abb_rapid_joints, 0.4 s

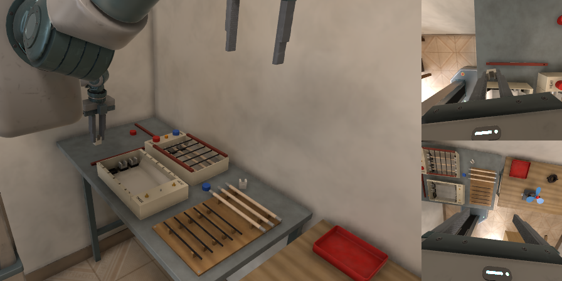R joints -23 133 41 124 128 -77 53, 435 -289 584, 0 0 -100, 0 -100 0, 128. L joints -4 55 -20 129 -133 101 -39, 336 401 120, -6 9 -99, 99 16 -5, 27. Torso joints 919. Base. Camera -103 -767 725, 60 66 -45, 76 -65 5
T_ROB_R: MoveAbsJ [-22.9,132.6,41.1,123.9,128.1,-77.2,53.2], vmax, fine, tool0;
T_ROB_R: g_MoveTo 128.0;
T_ROB_L: MoveAbsJ [-4.1,55.0,-20.0,128.8,-133.3,101.2,-39.5], vmax, fine, tool0;
T_ROB_L: g_MoveTo 27.0;
Set_torso [918.9];
Set_base [0.0,0.0,0.0];

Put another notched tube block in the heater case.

T_ROB_R: MoveAbsJ [-22.9,132.5,41.1,124.1,128.1,-77.2,53.2], vmax, fine, tool0;
T_ROB_L: MoveAbsJ [14.9,49.6,-46.8,127.2,-135.5,104.5,-31.8], vmax, fine, tool0;
T_ROB_L: g_MoveTo 0.0;
